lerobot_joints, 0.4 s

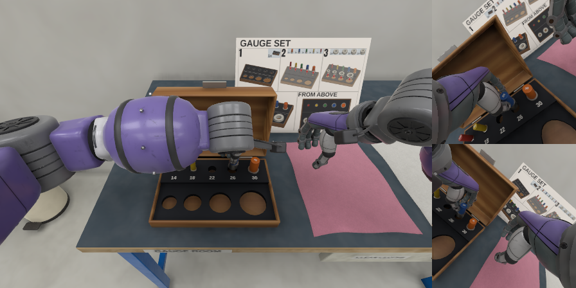R joints 66 59 -32 131 51 -86 43, 467 -212 960, 0 0 -100, 99 17 0, 41, tips 15 19 125, 21 75 125, 4 74 126, -12 75 122. L joints 100 19 -85 109 -145 90 -98, 507 -45 904, 4 0 -100, -100 9 -4, 8, tips 15 -35 123, 21 -64 126, 4 -51 124, -12 -53 122. Torso joints 409. Base. Head 0 46. Camera 175 0 1291, 70 0 -72, 0 -100 0
{"right_j1.pos": 65.8, "right_j2.pos": 59.3, "right_j3.pos": -32.1, "right_j4.pos": 131.4, "right_j5.pos": 51.2, "right_j6.pos": -86.1, "right_j7.pos": 42.6, "right_grip.pos": 42, "right_thumb_x.pos": 14.8, "right_thumb_y.pos": 18.8, "right_thumb_z.pos": 124.8, "right_index_x.pos": 20.8, "right_index_y.pos": 74.6, "right_index_z.pos": 125.5, "right_middle_x.pos": 4.4, "right_middle_y.pos": 74.1, "right_middle_z.pos": 125.6, "right_ring_x.pos": -12.4, "right_ring_y.pos": 75.1, "right_ring_z.pos": 121.9, "left_j1.pos": 99.9, "left_j2.pos": 18.9, "left_j3.pos": -84.7, "left_j4.pos": 108.7, "left_j5.pos": -145.4, "left_j6.pos": 89.6, "left_j7.pos": -98.3, "left_grip.pos": 8, "left_thumb_x.pos": 15.4, "left_thumb_y.pos": -34.6, "left_thumb_z.pos": 123.5, "left_index_x.pos": 20.6, "left_index_y.pos": -64.1, "left_index_z.pos": 125.6, "left_middle_x.pos": 3.9, "left_middle_y.pos": -51.3, "left_middle_z.pos": 123.8, "left_ring_x.pos": -12.5, "left_ring_y.pos": -52.5, "left_ring_z.pos": 121.7, "t1.pos": 408.9, "forward.pos": 0.0, "left.pos": 0.0, "turn_left.pos": 0.0, "pan.pos": 0.0, "tilt.pos": 45.8}

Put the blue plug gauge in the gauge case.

{"right_j1.pos": 65.7, "right_j2.pos": 59.3, "right_j3.pos": -32.1, "right_j4.pos": 131.4, "right_j5.pos": 51.2, "right_j6.pos": -86.0, "right_j7.pos": 42.6, "right_grip.pos": 42, "right_thumb_x.pos": 14.7, "right_thumb_y.pos": 18.9, "right_thumb_z.pos": 124.8, "right_index_x.pos": 20.8, "right_index_y.pos": 74.6, "right_index_z.pos": 125.5, "right_middle_x.pos": 4.4, "right_middle_y.pos": 74.0, "right_middle_z.pos": 125.6, "right_ring_x.pos": -12.4, "right_ring_y.pos": 75.1, "right_ring_z.pos": 121.9, "left_j1.pos": 99.7, "left_j2.pos": 19.1, "left_j3.pos": -84.8, "left_j4.pos": 108.8, "left_j5.pos": -145.7, "left_j6.pos": 89.3, "left_j7.pos": -98.3, "left_grip.pos": 0, "left_thumb_x.pos": 17.2, "left_thumb_y.pos": -48.7, "left_thumb_z.pos": 118.9, "left_index_x.pos": 20.3, "left_index_y.pos": -49.5, "left_index_z.pos": 120.7, "left_middle_x.pos": 3.9, "left_middle_y.pos": -52.3, "left_middle_z.pos": 123.8, "left_ring_x.pos": -12.5, "left_ring_y.pos": -52.5, "left_ring_z.pos": 121.7, "t1.pos": 409.0, "forward.pos": 0.0, "left.pos": -0.3, "turn_left.pos": 0.0, "pan.pos": 0.0, "tilt.pos": 45.7}
